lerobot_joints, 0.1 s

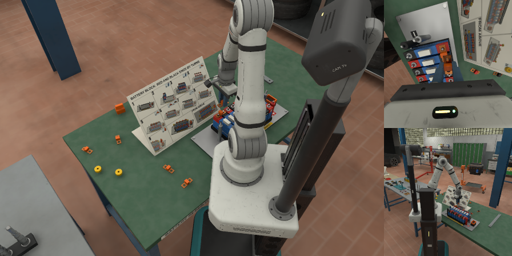R joints 76 15 137 1 28 -117, 146 -337 168, 1 0 -100, 64 -77 0, 19. Torso joints 593. Base. Camera 167 630 1117, 8 -64 -76, -99 -11 -1
{"j1.pos": 75.9, "j2.pos": 15.1, "j3.pos": 136.9, "j4.pos": 1.1, "j5.pos": 28.2, "j6.pos": -116.8, "grip.pos": 18, "t1.pos": 593.3, "forward.pos": 0.0, "left.pos": 0.0, "turn_left.pos": 0.0}

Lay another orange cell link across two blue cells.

{"j1.pos": 81.4, "j2.pos": 18.3, "j3.pos": 134.9, "j4.pos": -0.2, "j5.pos": 26.6, "j6.pos": -127.3, "grip.pos": 9, "t1.pos": 593.3, "forward.pos": -0.1, "left.pos": 0.0, "turn_left.pos": 0.0}
